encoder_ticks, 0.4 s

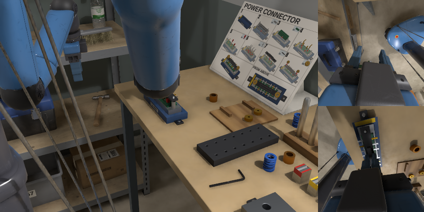R joints -41 29 76 0 -104 -27, 480 126 86, 1 1 -100, 92 -38 1, 9. L joints 34 -9 129 0 -114 -69, 324 383 105, 9 6 -99, -56 -82 -10, 54. Torso joints 780. Base. Camera -201 -511 545, 62 60 -50, 69 -72 -2
1586,2374,2915,2047,863,1740,9,2440,1942,3520,2048,753,1264,54,780,0,0,2048

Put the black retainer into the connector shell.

1586,2373,2902,2047,878,1739,0,2440,1943,3519,2048,753,1265,54,780,0,0,2048
